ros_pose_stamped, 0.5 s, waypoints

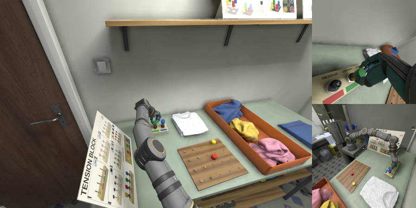R 670 -38 891, 0 0 -100, 48 -88 0, 23, tips 13 20 105, 21 56 106, 5 57 106. Base. Camera 26 135 1482, 80 -22 -56, -27 -96 0
pose: {position: {x: 0.6702, y: -0.0382, z: 0.8914}, orientation: {x: 0.969, y: 0.245, z: 0.000, w: 0.001}}
gripper: {position: 0.0233}
thumb: {thumb_x: 0.0130, thumb_y: 0.0204, thumb_z: 0.1045}
index: {index_x: 0.0207, index_y: 0.0560, index_z: 0.1056}
middle: {middle_x: 0.0048, middle_y: 0.0567, middle_z: 0.1059}
base: {forward: 0.0000, left: 0.0000, turn_left: 0.000}

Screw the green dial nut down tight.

pose: {position: {x: 0.6683, y: -0.0376, z: 0.8894}, orientation: {x: 0.707, y: 0.707, z: -0.003, w: -0.001}}
gripper: {position: 0.0302}
thumb: {thumb_x: 0.0120, thumb_y: 0.0176, thumb_z: 0.1045}
index: {index_x: 0.0207, index_y: 0.0589, index_z: 0.1056}
middle: {middle_x: 0.0048, middle_y: 0.0596, middle_z: 0.1059}
base: {forward: 0.0001, left: -0.0003, turn_left: 0.000}
